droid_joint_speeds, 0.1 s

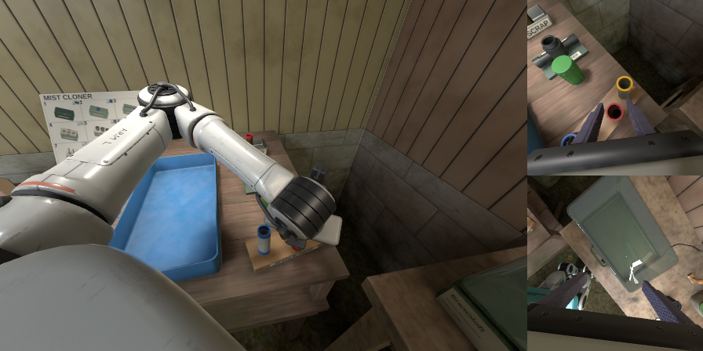R joints 2 127 23 101 -48 104 -157, 332 -385 1183, 0 0 -100, 0 -100 0, 128. L joints 100 33 -102 132 -116 92 -64, 418 130 928, 48 13 -87, 26 -97 0, 52. Torso joints 340. Base. Head 35 38. Camera 141 50 1322, 64 45 -62, 57 -82 0

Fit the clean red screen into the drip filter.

[0.00, 0.00, 0.00, 0.00, 0.00, 0.00, 0.00, 0.00, 0.00, 0.00, 0.00, 0.00, 0.00, 0.00, 0.00, 0.59, 0.000, 0.000, 0.000, 0.00, 0.00, 0.00]
